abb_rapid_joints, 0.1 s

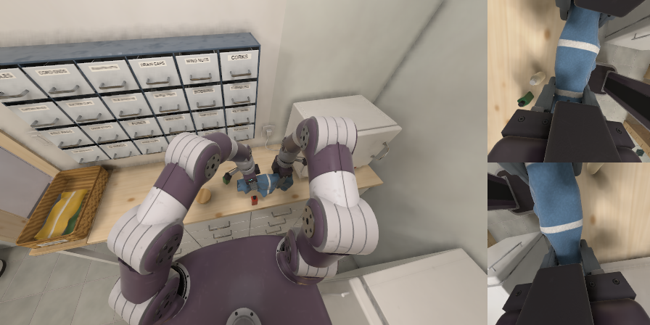R joints 14 6 52 88 7 36 -109, 400 -261 169, 0 7 -100, 100 -1 0, 44. L joints -39 32 25 83 20 33 -68, 401 -139 171, -1 -24 -97, -100 0 1, 48. Torso joints 809. Base. Head -11 52. Camera 16 -16 829, 61 -12 -78, -20 -98 0
T_ROB_R: MoveAbsJ [14.3,5.6,52.0,87.8,6.5,35.9,-109.3], vmax, fine, tool0;
T_ROB_R: g_MoveTo 43.6;
T_ROB_L: MoveAbsJ [-38.7,32.0,25.4,82.6,20.5,33.2,-67.9], vmax, fine, tool0;
T_ROB_L: g_MoveTo 47.7;
Set_torso [809.1];
Set_base [0.0,0.0,0.0];
Set_head [-11.4,51.5];

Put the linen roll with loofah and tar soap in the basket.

T_ROB_R: MoveAbsJ [14.4,5.6,52.0,87.7,6.5,35.9,-109.4], vmax, fine, tool0;
T_ROB_R: g_MoveTo 41.0;
T_ROB_L: MoveAbsJ [-38.7,32.0,25.4,82.5,20.4,33.2,-67.9], vmax, fine, tool0;
T_ROB_L: g_MoveTo 44.8;
Set_base [-0.2,1.8,0.0];
